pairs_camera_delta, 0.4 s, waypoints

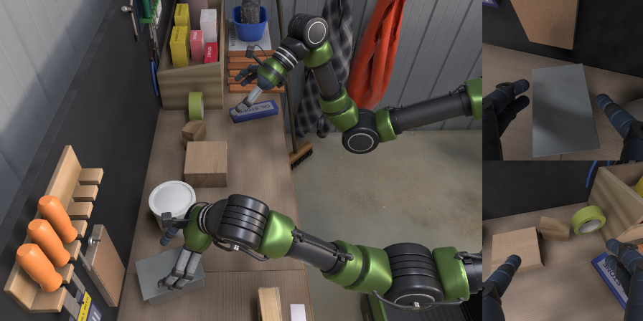R -7 -172 982, -68 36 63, 16 -77 62, 109, tips 0 -64 146, 12 62 147, -12 63 147. L -150 203 760, -62 66 42, -21 -65 73, 85, tips 0 52 146, 12 -50 147, -12 -50 147. Camera 779, -1 -69 -73

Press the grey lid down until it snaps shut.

R: position x=+0 y=+0 z=+0 grip=+1 thumb thumb_x=+0 thumb_y=+0 thumb_z=+0 index index_x=+0 index_y=+0 index_z=+0 middle middle_x=+0 middle_y=+0 middle_z=+0 | L: position x=-8 y=+3 z=-2 rotation rx=-0.5 ry=-0.3 rz=-0.4 grip=-21 thumb thumb_x=+0 thumb_y=-12 thumb_z=+0 index index_x=+0 index_y=+12 index_z=+0 middle middle_x=+0 middle_y=+12 middle_z=+0
